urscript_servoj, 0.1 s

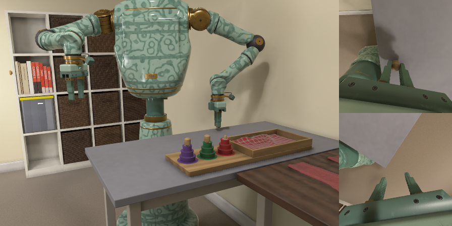R joints 66 48 -74 98 106 -108 8, 457 -258 1016, 0 -1 -100, 97 -25 0, 50. L joints -12 70 -59 123 35 -64 9, 110 328 815, 1 1 -100, 98 22 1, 21. Torso joints 459. Base. Camera 1509 147 1155, -98 -4 -20, -4 100 -2
servoj([1.1467, 0.8297, -1.2925, 1.7163, 1.8467, -1.8799, 0.1331]) # right
rq_move(139) # right
servoj([-0.2020, 1.2277, -1.0289, 2.1547, 0.6183, -1.1227, 0.1585]) # left
rq_move(206) # left
set_torso([0.459])
set_base([0.000, 0.000, 0.0000])

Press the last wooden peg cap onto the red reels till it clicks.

servoj([1.1467, 0.8289, -1.2924, 1.7146, 1.8466, -1.8797, 0.1321]) # right
servoj([-0.1472, 1.2623, -1.0092, 2.2066, 0.7311, -1.1804, 0.1274]) # left
rq_move(254) # left
set_base([0.000, 0.000, -0.0003])
